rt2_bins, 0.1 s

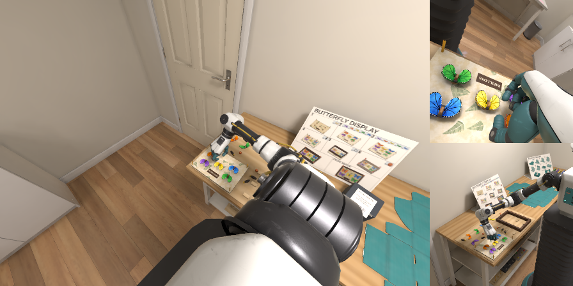R 356 -423 67, -3 -1 -100, 13 99 -1, 14, tips 17 26 106, 17 68 108, 6 44 74, -10 40 66, -21 39 59. Base. Head -46 49. Camera 46 -62 739, 46 -47 -75, -72 -70 0

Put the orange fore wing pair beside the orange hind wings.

0 133 119 131 127 129 107 217 128 128 128 128 128 128 128 128 128 128 128 128 128 128 128 128 128 128 128 128
